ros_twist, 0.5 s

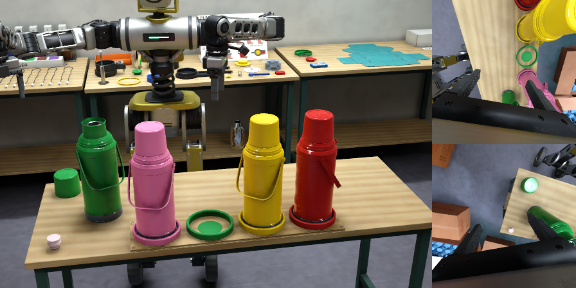R 492 -468 409, 0 0 -100, -56 83 0, 97. L 488 203 409, 1 0 -100, 97 -22 1, 97. Base. Camera 2143 132 973, -91 3 -41, 4 100 -1

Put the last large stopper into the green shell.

right_twist: {linear: {x: -0.002, y: -0.001, z: 0.000}, angular: {x: 0.00, y: 0.00, z: 0.00}}
right_gripper: {position: 0.097}
left_twist: {linear: {x: 0.002, y: -0.001, z: 0.000}, angular: {x: 0.00, y: 0.00, z: 0.00}}
left_gripper: {position: 0.097}
cmd_vel: {linear: {x: 0.000, y: 0.000}, angular: {z: 0.282}}
